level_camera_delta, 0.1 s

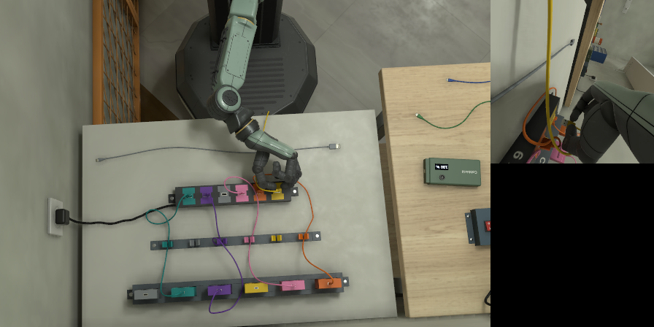R 91 1348 202, 7 36 -93, 100 -5 5, 2, tips 23 40 130, 25 68 132, 8 54 77, -14 52 68. Base. Camera 2269, 0 98 20, 100 0 0

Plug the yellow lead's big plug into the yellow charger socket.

R500505500499502499498t501505497i501495498m500500500r500500500 B500500500
